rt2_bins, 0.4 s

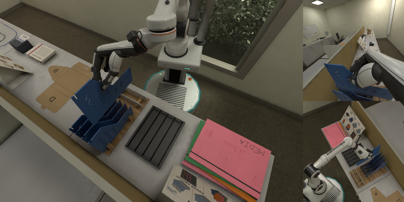R 660 -203 435, 65 -26 -71, -33 -94 5, 0, tips 21 56 177, 34 76 178, 9 77 178, -15 60 80, -31 59 72. Base. Camera 929 84 874, -47 -17 -86, -25 97 -5

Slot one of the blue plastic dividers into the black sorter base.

0 131 199 103 126 126 126 254 128 128 128 128 128 128 128 128 128 128 128 128 128 128 128 128 128 128
